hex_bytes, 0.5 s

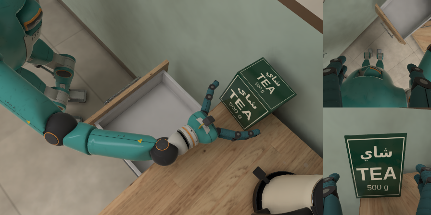R 244 609 249, 85 0 53, 53 -1 -85, 126, tips 0 -88 138, 12 86 139, -12 86 139. L -227 430 559, 0 100 0, -4 0 -100, 126, tips 0 75 145, 12 -74 147, -12 -74 147. Camera 1608, 6 93 37, 100 -6 0

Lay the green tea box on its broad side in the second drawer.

7F97FA9888008008000008007F48008008048078008048078007FF800800800800000800800800800800800800800800
